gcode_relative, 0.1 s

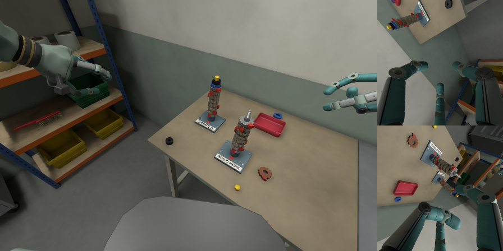R 455 -316 312, 30 64 -71, 30 64 71, 60, tips 0 28 102, 37 21 147, -37 22 147. L 504 344 312, 62 -36 -70, -61 35 -71, 56, tips 0 36 147, 31 -18 146, -31 -18 147. Base. Head 7 45. Camera 104 9 551, 70 9 -71, 13 -99 0

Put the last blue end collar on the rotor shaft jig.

T1 G91 G1 X0.0 Y0.0 Z0.0 A0.0 B0.0 C0.0 S60.3
T2 G91 G1 X0.0 Y0.0 Z0.0 A0.0 B0.0 C0.0 S55.9
M100 (base) -0.9 -15.4 2.5
